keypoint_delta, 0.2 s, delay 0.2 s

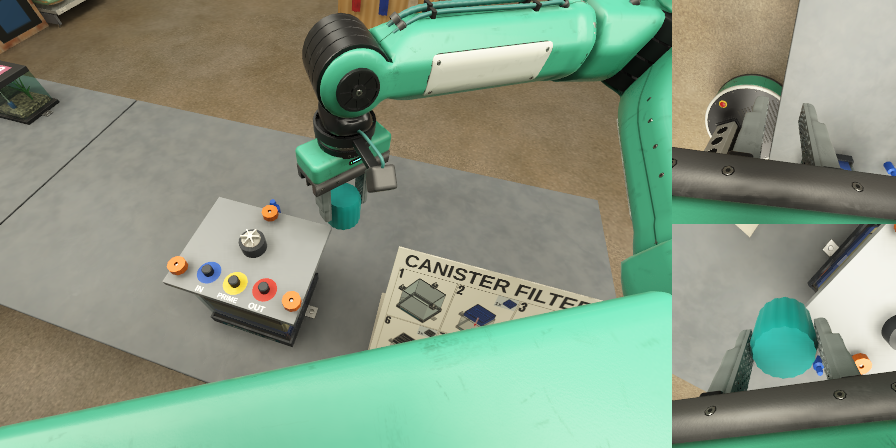R 12 373 290, 1 100 0, -84 1 -54, 53. L -559 320 172, 0 100 -1, 30 1 95, 28. Base. Camera 636, 0 83 56, 100 0 0

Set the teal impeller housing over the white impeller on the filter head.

R396484475456500527539499476 L500500500 B500500500
